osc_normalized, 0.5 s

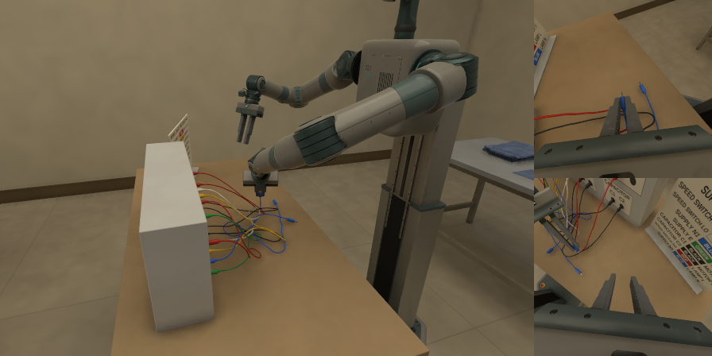R 493 -420 244, 30 18 -94, 50 -87 -1, 34. L 482 -188 88, -19 -64 -75, -96 29 -1, 12. Base. Camera 825 902 646, -30 -87 -40, -95 32 1

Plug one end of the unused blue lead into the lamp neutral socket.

[0.000, -0.002, -0.001, 0.000, 0.000, 0.000, 0.47, 0.106, -0.082, 0.116, 0.003, 0.006, 0.416, 0.99, 0.000, 0.000, 0.000]
